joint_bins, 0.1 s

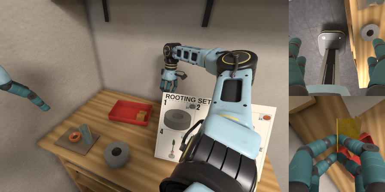R joints 6 107 -20 69 -65 90 74, 338 -637 182, -6 11 -99, 18 98 10, 0, tips 19 -4 129, 19 6 130, -19 4 131, -19 -5 131. L joints 130 -12 -109 44 -44 101 -36, 469 -75 371, 0 0 -100, 0 -100 0, 112, tips 19 66 131, 19 -66 131, -19 -66 131, -19 66 131. Torso joints 645. Base. Head -55 35. Camera 103 -76 582, 47 -67 -58, -82 -57 0

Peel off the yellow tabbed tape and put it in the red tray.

108 129 146 131 132 117 145 1 128 128 128 128 128 128 128 128 128 128 128 128 128 128 128 128 128 128 128 255 128 128 128 128 128 128 128 128 128 128 128 128 128 128 128 128 128 128
